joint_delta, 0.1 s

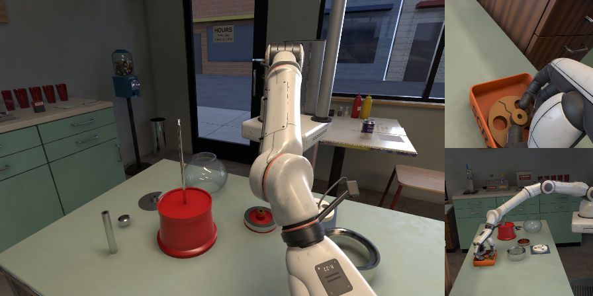R joints -29 70 49 35 43 -62, 718 515 16, -17 18 -97, 61 79 4, 19, tips 24 37 154, 24 94 157, 9 61 100, -14 58 87, -31 57 79. Torso joints 589. Base. Camera 1019 505 450, -70 -61 -38, -65 76 -1

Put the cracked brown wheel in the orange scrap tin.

R500489507496503503503t498497501i500500500m499501505r500500503l501500502 B500500500
